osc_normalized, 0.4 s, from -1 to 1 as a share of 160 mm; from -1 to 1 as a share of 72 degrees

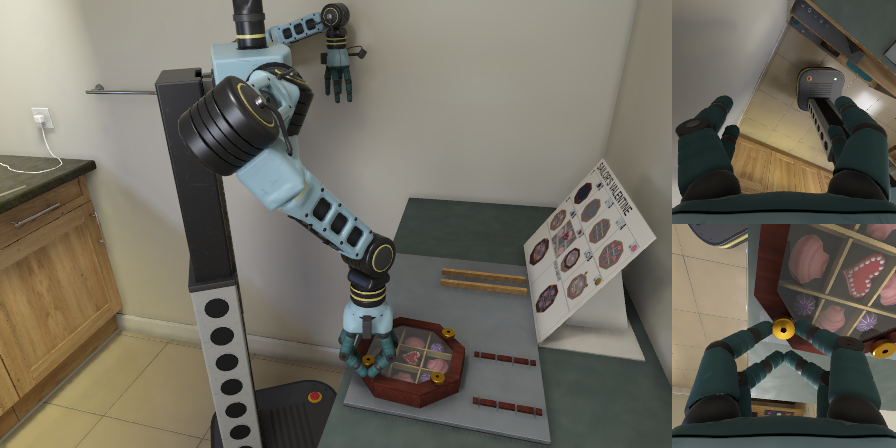R 154 -458 65, -4 -8 -100, 94 -34 -1, 19, tips 18 -18 130, 19 17 130, -19 7 127, -19 -7 127. L 322 358 376, 0 0 -100, 0 -100 0, 106, tips 19 61 131, 19 -61 131, -19 -61 131, -19 61 131. Base. Camera -32 -1072 662, 20 87 -44, 97 -24 -4

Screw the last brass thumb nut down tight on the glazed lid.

[-0.013, 0.007, -0.005, 0.000, 0.001, -0.125, 0.92, -0.001, 0.009, -0.005, 0.000, -0.027, -0.011, 0.000, -0.021, -0.009, 0.000, 0.017, -0.008, 0.000, -0.003, 0.001, 0.000, 0.000, 0.000, -0.90, 0.000, 0.000, 0.000, 0.000, 0.000, 0.000, 0.000, 0.000, 0.000, 0.000, 0.000, 0.000, 0.000, 0.000, 0.000]
